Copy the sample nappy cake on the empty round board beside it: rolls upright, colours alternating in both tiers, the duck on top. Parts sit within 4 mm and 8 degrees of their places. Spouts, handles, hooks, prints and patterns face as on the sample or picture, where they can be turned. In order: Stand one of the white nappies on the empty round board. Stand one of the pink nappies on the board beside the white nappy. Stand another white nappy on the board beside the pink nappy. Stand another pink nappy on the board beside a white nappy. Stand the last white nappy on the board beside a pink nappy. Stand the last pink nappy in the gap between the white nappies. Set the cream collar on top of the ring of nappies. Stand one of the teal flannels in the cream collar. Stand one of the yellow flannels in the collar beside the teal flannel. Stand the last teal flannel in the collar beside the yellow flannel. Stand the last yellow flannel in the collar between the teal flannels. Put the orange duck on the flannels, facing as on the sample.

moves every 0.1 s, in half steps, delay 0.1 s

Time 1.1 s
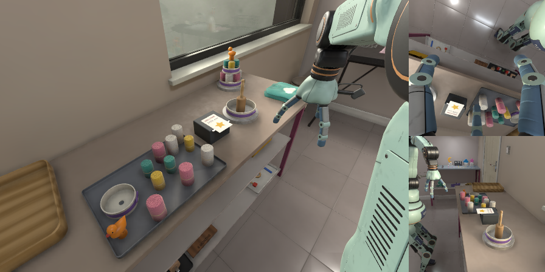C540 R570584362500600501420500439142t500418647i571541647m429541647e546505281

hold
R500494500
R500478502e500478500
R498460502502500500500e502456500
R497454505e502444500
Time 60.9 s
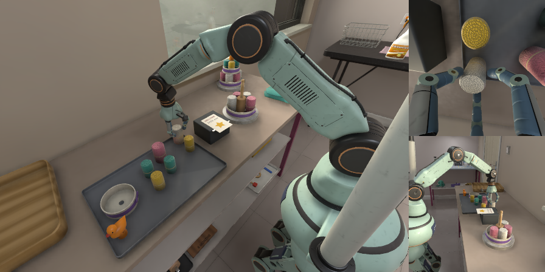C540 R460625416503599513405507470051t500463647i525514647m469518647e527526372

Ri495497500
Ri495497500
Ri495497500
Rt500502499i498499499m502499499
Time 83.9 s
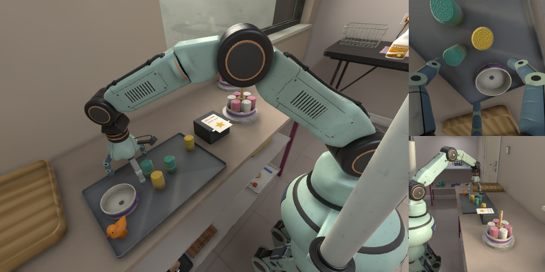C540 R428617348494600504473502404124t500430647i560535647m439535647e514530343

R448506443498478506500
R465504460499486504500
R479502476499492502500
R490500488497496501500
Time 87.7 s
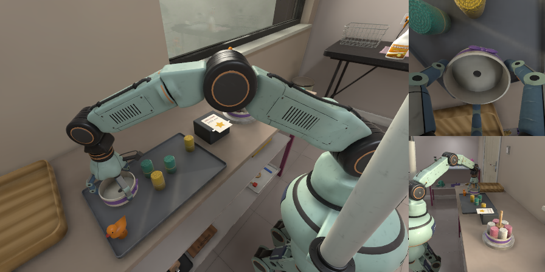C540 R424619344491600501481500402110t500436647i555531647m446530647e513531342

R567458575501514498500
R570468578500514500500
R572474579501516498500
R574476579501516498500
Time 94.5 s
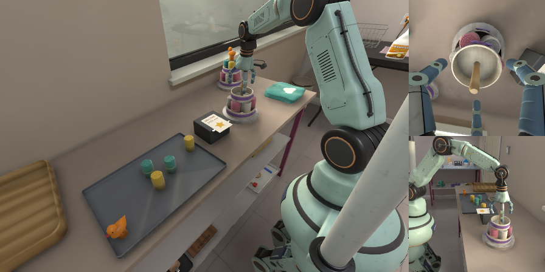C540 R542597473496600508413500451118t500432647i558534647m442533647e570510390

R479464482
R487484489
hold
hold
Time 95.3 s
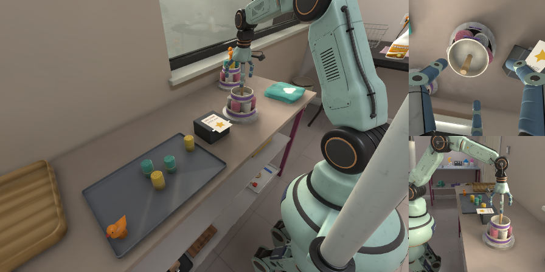C540 R536589468496600507413500452107t500439647i554531647m447531647e569507385

R437488439499500497500t500505500i491495500m510494500
R428498429t500503500i490494500m510494500
R424510426498502499500t500504500i490494500m511494500
R425520424t500507500i490494500m510494500
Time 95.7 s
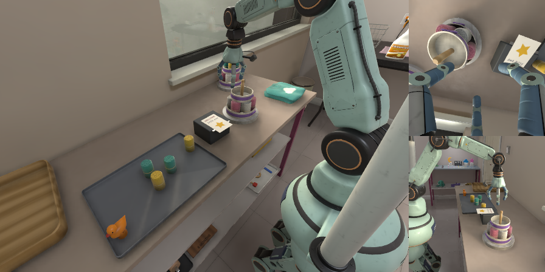C540 R522588454497600507412501452084t500446647i542525647m459524647e565503377

R423524424497500501500t500508500i490494500m510494500
R424526426496500501500t500511500i491495500m504497500
R424528426t500512500i495497500m504497500
R424528426498500499500i499499500m501500500
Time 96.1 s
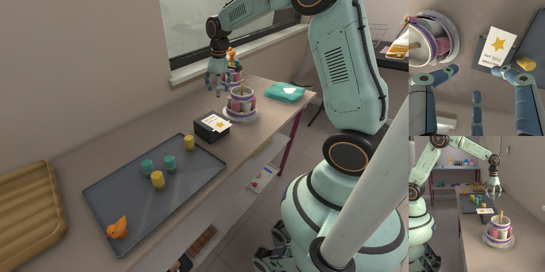C540 R506593438498600505412501452061t500457647i531518647m468518647e559503372

R425528424498500499500t500503499i494496499m508496499
R425530424t500504500i498499500m502499500
R424530426497500501500t500505499i495498499m504498499
R424530426t500503500i501501500m498501500
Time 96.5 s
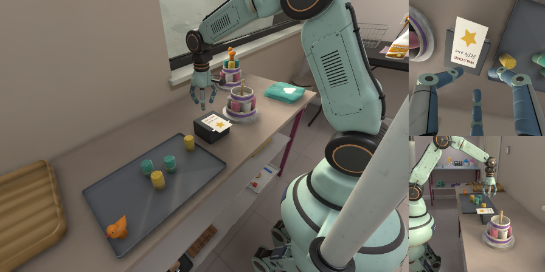C540 R489599421499600505412501453050t500465647i528516646m473516646e551505368

R427528425498502499500
R427528425
R425528424497500501500
R424530426
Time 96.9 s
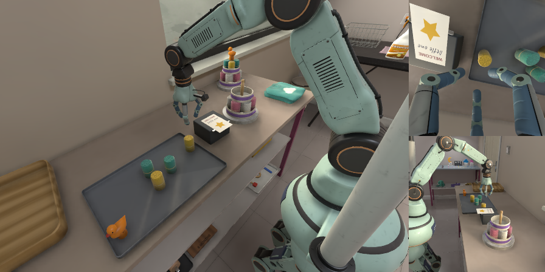C540 R473606405499600504412501453050t500467647i528517646m471517646e541509365

R426530427497500501500
R427530425
R425528424498500499500
R424528426496500499500
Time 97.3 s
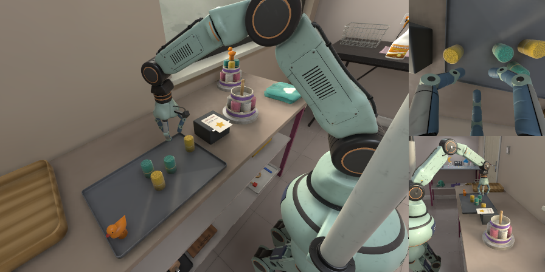C540 R457612388500600502412501453050t500467647i528517646m471517646e529517360

R426530427
R436526435
R447520447
R464514464
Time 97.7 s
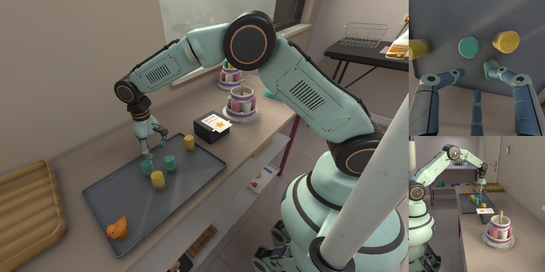C540 R442618373501600501412501453050t500467647i528517646m471517646e519527355

R478510477497502501500
R491504490
hold
hold
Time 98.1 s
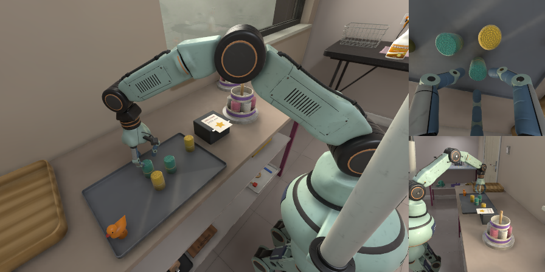C540 R437620369500600500411500454050t500467647i528517646m471517646e517529354

R500500500
hold
R500506500
R500518500
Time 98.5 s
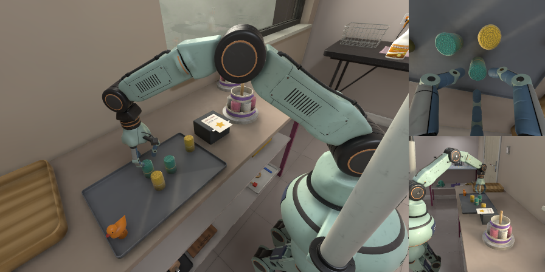C540 R437620369500600500411500454050t500467647i528517646m471517646e517529354

R500528500
R498532499
R498530499
R501522498
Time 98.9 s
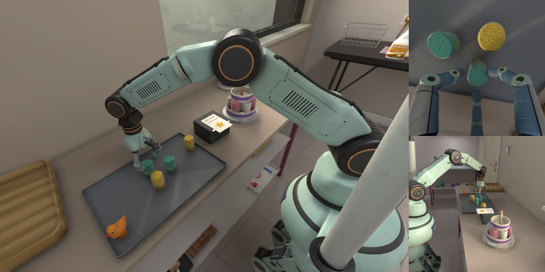C540 R437626369500600500411500454050t500467647i528517646m471517646e515532354

R500512500
R500504500
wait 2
Rt500505500i496498500m504498500
hold
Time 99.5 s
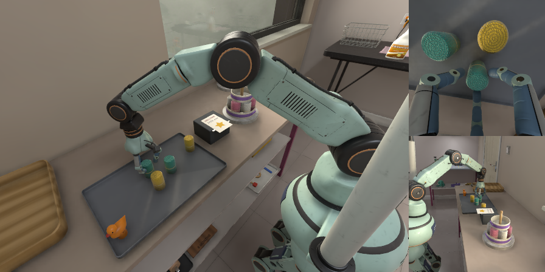C540 R437628369500600500411500454050t500467647i528517646m471517646e515532354

Rt500505500i496498500
Rt500505500i496497500m503498500
Rt500505500i496497500m504498500
Rt500502499i498499499m502499499
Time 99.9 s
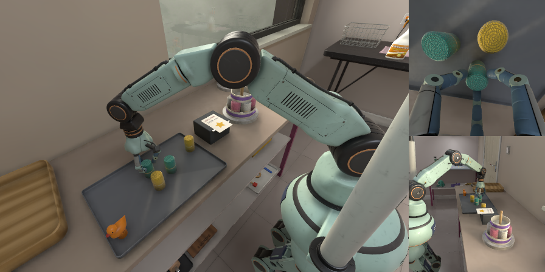C540 R437628369500600500411500454040t500473647i524514647m475515647e515532354

Rt500505498i493496497m506496498
Rt500508496i489493495m511493495
R500494500t500509496i488493495m512493495
R500484500
R502464501
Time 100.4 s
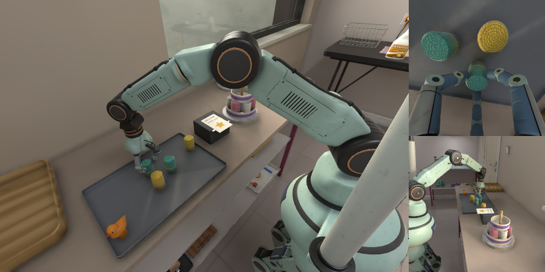C540 R437627369500600500411500454037t500474646i523513646m476514646e515532354

R504444506
R517428517
R535422534
R551428548
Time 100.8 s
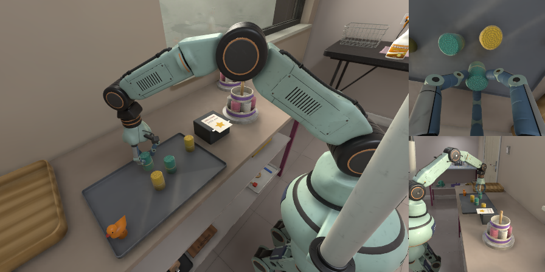C540 R440614371500600500411500454036t500475646i522513646m477513645e521524355

R564442559
R570458565501502498500
R575470569
R577476570
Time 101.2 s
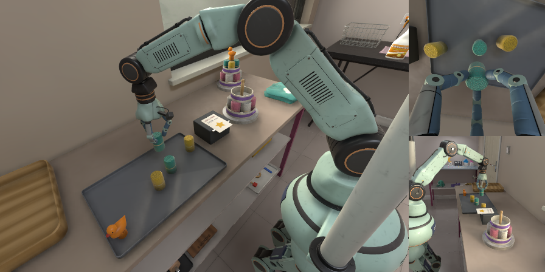C540 R454602385500600500411500455035t500475645i522513646m477513645e533513359

R577478570500502500500
R576480572
R576480572
R577480570501502498500
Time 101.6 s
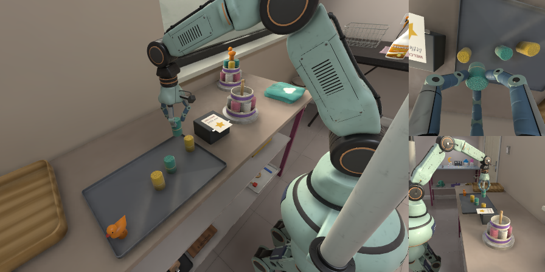C540 R471598400499600500410499456035t500475645i522513646m477513645e545507364

R577480570
R576480572
R576480572501502498500
R579482571
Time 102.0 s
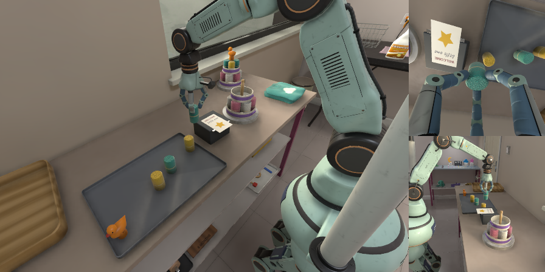C540 R488594416500600500410500457035t500475645i522513646m478513645e554503367

R577480570
R576480572500502500500
R576480572
R578480573
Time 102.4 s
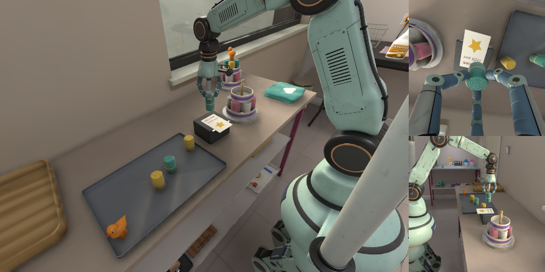C540 R505589431499600500409499458034t500475645i522513646m478513645e561502371

R577480570501502498500
R577482570
R576482572
R577482570501502498500
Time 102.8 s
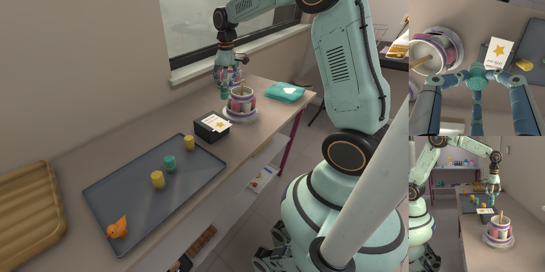C540 R522585447500600500409500459034t500475645i522513646m478513645e566503377

R579482571
R573482564500502500500
R561484556
R546488544
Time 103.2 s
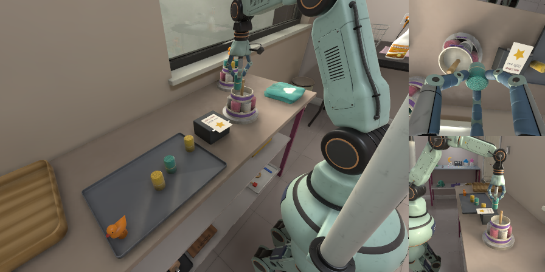C540 R538581462500600499408499460034t500475645i522513646m478513645e570506384

R530494528
R516496514
R507498505
hold
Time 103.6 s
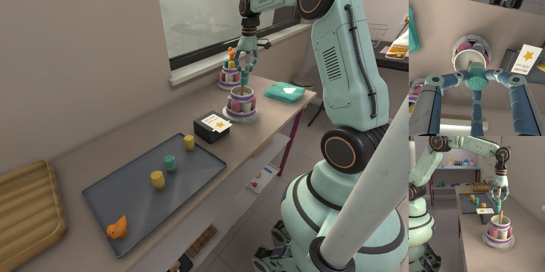C540 R544580467500600499408500460034t500475645i522513646m478513645e571507387

hold
hold
R498516499
R498532499
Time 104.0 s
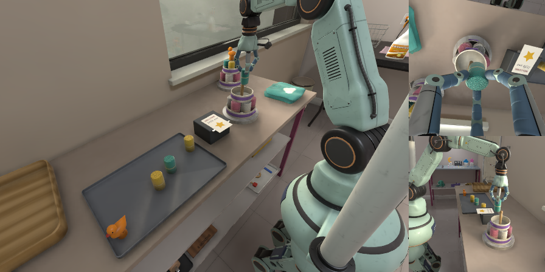C540 R544581467500600500408500460034t500475645i522513646m478513645e571507387

R501546498
R501550496
R501540498
R501530498
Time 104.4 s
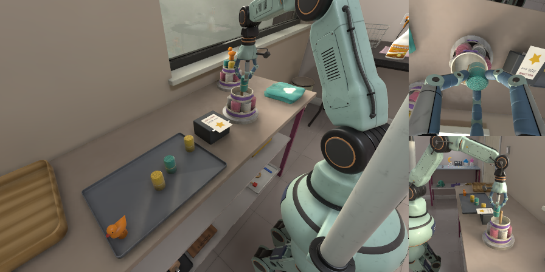C540 R544591467500600499408500460034t500475645i522513646m478513645e571508388

R500522500
R500520500
R500524500t500507498i491493496m509495497
R500528500
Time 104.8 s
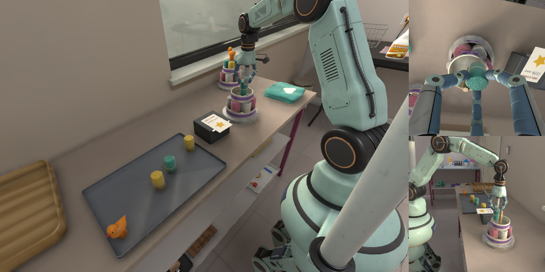C540 R544596467500600500408500460034t500475645i522513646m478513645e570509389

R500528500
R501526498
R501518498
R500510500
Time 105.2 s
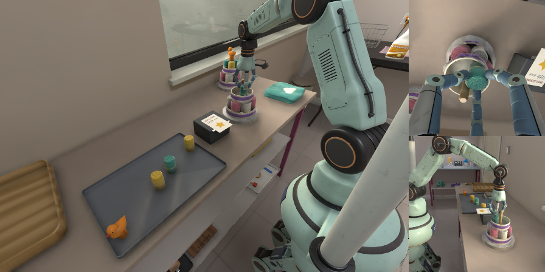C540 R544601467500600500408500460034t500475646i522512646m478513645e570510390

R500506500
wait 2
R500500500t500504499i495497498m504497499
Rt500499500i499500500m500499500
R500500500t500498500i502501500m498501500
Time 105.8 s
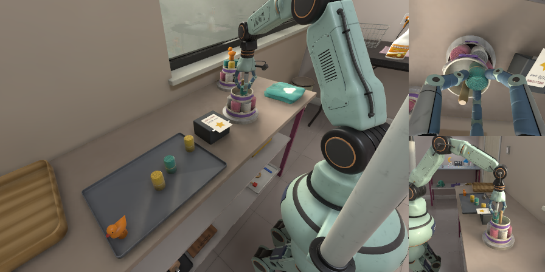C540 R544601467500600500408500460037t500474646i523513646m477513646e570510390

R500498500t500496500i504502500m497502500
R500496500t500492500i507504500m493504500
R500492500m493504500
R500482500i504503501m496503501
R498472499m498501501
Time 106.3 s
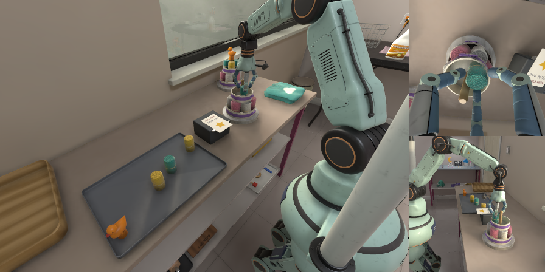C540 R544600467500600500408500460052t500466646i529516646m470517646e570510390

R491456490
R477448475
R455468448t500499501
R437498427
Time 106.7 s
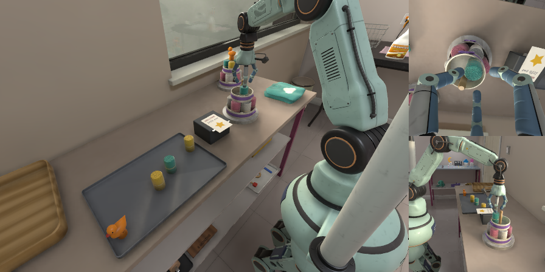C540 R541591463500600500408500460054t500465646i531517647m469518647e569506384

R430514418500498500500
R430520418
R432522418500498500500
R432524418
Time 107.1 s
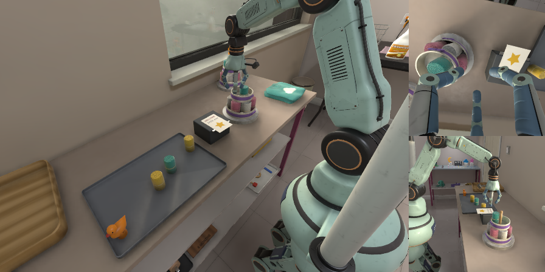C540 R526594445500600500409500459055t500464647i531517647m469518647e566502374

R430522418
R430522418499498502500
R430522418
R430524418
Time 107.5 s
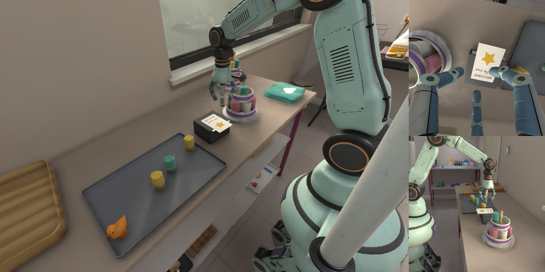C540 R511599426500600501409501458055t500464647i531517647m469518647e561500367

R432524418498498499500
R430524418
R430522418499498502500
R430522418499498502500
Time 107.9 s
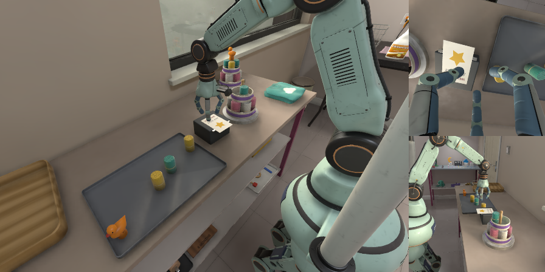C540 R495605408501600500410501457055t500464647i531517647m469518647e555501363

R432524416
R432524418499498502500
R430522418
R432522418
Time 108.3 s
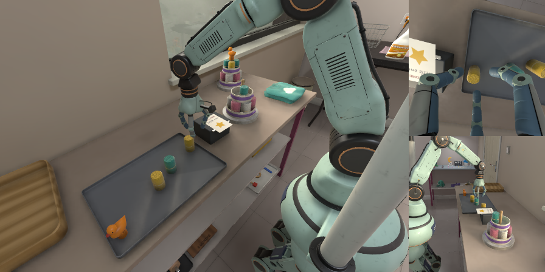C540 R480610390500600501410501456055t500464647i531517647m469518647e546504358

R432524418499498502500
R430524418
R432524418
R433524419498498499500
